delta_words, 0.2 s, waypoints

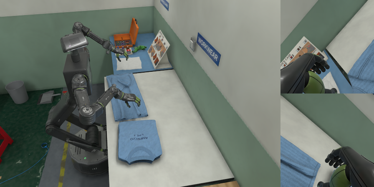R -76 1046 1215, 23 97 5, 95 -23 22, 52, tips 15 13 124, 21 81 125, 4 80 126, -13 80 122, -28 83 109. L -192 1011 1863, 26 96 10, -96 26 7, 53, tips 15 -13 124, 21 -81 125, 4 -81 125, -12 -81 121, -28 -83 109. Base. Camera 1173, -1 61 79, 100 2 0

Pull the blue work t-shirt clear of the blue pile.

R right 0 close 1t500500500r500500500l500500500 L right 1 down 21 near 1 tipaway 0 open 1t500500500i500500500m500500500r499500501l500501500 B500500500
